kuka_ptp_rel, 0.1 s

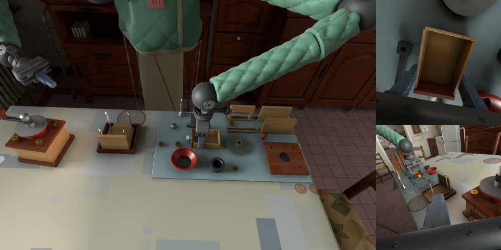R joints 81 131 -118 140 -5 33 59, 324 -470 183, 70 68 -22, 70 -72 0, 0. L joints 96 30 -119 121 80 -65 -15, 577 31 36, 0 0 -100, 95 -30 0, 71. Torso joints 646. Base. Camera 1078 -175 716, -63 19 -75, 26 97 3

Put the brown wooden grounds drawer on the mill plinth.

R: GRIP(0.1)
L: PTP_REL {A1 0.30, A2 0.03, A3 0.27, A4 0.19, A5 0.41, A6 -0.25, A7 -0.02}
L: GRIP(59.1)
